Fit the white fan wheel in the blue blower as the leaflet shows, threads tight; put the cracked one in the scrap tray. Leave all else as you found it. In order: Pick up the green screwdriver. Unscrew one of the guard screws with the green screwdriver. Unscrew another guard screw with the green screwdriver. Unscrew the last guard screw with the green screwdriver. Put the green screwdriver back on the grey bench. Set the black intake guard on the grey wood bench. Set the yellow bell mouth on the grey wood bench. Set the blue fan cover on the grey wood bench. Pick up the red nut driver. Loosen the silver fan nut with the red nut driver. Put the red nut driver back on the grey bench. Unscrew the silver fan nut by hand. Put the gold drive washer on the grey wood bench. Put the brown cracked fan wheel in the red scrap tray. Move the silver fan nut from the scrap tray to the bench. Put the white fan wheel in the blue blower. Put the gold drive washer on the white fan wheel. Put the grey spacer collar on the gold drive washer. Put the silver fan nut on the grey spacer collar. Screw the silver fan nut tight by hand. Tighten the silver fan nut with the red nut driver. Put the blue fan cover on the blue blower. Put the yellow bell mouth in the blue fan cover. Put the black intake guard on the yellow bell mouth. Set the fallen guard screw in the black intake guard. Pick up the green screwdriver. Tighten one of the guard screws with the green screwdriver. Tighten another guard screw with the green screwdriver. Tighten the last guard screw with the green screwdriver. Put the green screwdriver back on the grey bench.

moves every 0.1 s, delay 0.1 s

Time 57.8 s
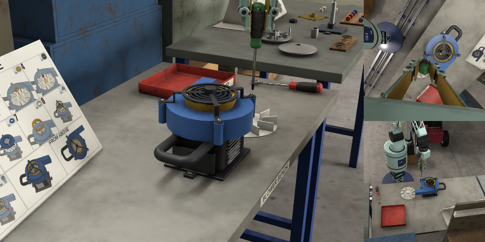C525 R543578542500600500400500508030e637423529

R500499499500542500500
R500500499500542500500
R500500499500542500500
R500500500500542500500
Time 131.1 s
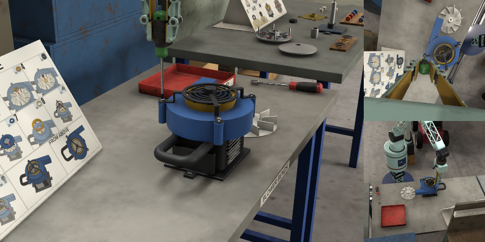C525 R489581534500600500596500472030e595445528

R500502499500457500500
R500502499500457500500
R500502499500456500500
R501502499500456500500
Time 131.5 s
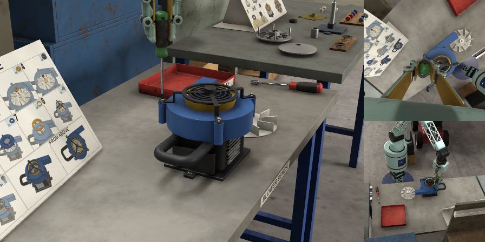C525 R489581534500600500595500532030e595445528

R501502499500457499500
R501502500500457499500
R501502500500457499500
R501502500499456499500
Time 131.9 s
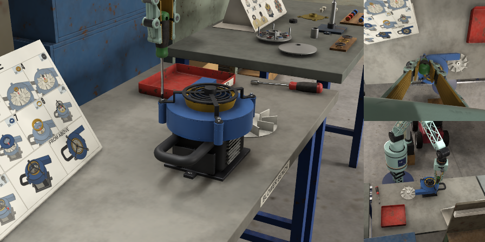C525 R489581534500600501559500581030e595444527

R501502500499457499500
R501502500500457499500
R501502499500457500500
R501502499500457500500
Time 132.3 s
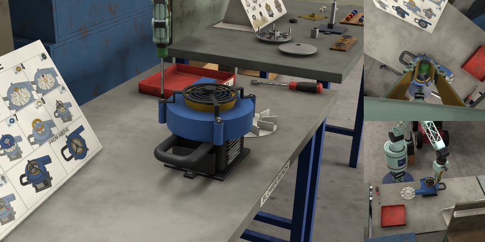C525 R490581534500600500501500600030e595444528

R501502500500456499500
R501502500500456499500
R501502500499457499500
R501502501500457499500
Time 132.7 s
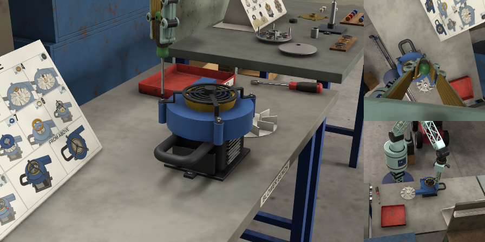C525 R490581534499600500443499582030e596444527

R501502501500457499500
R501502500500457499500
R501502500500457499500
R500502500500456499500
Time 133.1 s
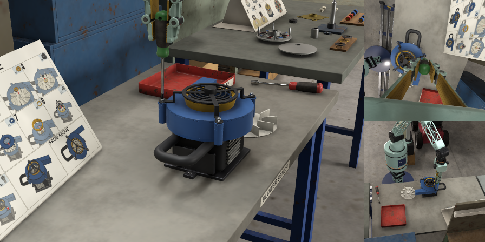C525 R490581534499600500406499535030e596444528

R501502501500457499500
R501502501500457499500
R500502501500457499500
R501502500500457499500
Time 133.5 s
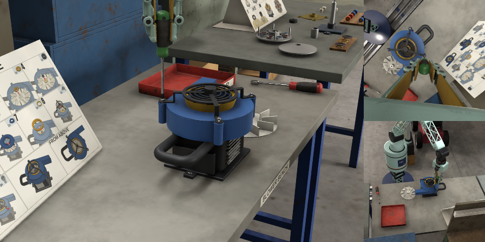C525 R490581534499600500403499474030e596444528

R500502500500456499500
R500502500500456499500
R500502501500457499500
R500502501500457499500
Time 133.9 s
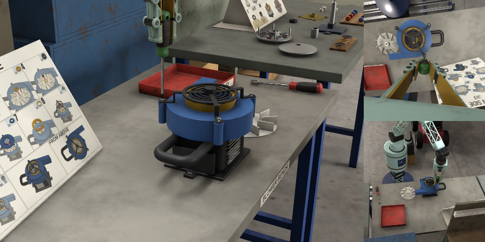C525 R490581534500600500436500423030e596444528

R500502500500461499500
R501502500501477500500
hold
hold
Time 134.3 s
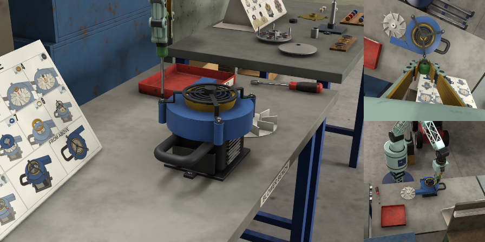C525 R490581534500600500473500404030e595444528

R500502501500499499500
hold
R500502500
R500500500
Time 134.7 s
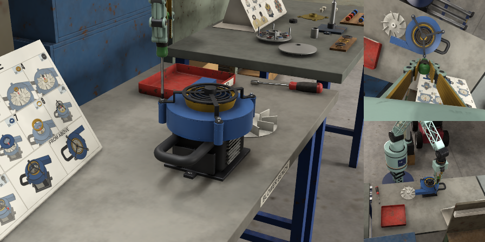C525 R490581535500600499474499404030e596444528

R500496500
R501492500500504499500
R501492500500520500500
R500497500501535500500
